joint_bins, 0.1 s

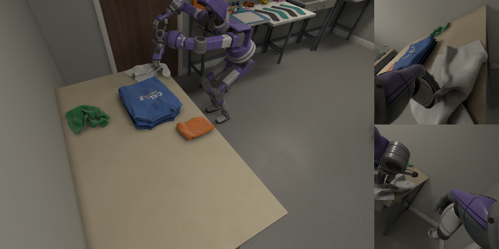R joints 153 73 -87 129 -111 77 -122, 527 -243 968, 26 1 -97, 97 0 26, 46, tips 15 17 124, 21 77 126, 4 78 126, -13 78 122. L joints 131 3 -89 60 54 -100 99, 683 25 825, 1 2 -100, -69 -72 -2, 3, tips 13 -40 122, 21 -58 125, 4 -58 125, -13 -53 122. Torso joints 223. Base. Camera 1181 1356 1697, -34 -59 -73, -87 48 2

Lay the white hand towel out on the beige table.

128 129 128 128 128 128 128 122 128 128 128 128 128 128 128 128 128 128 128 128 128 128 128 129 128 128 128 0 128 128 128 128 128 128 128 128 128 128 128 128 128 127 128 128
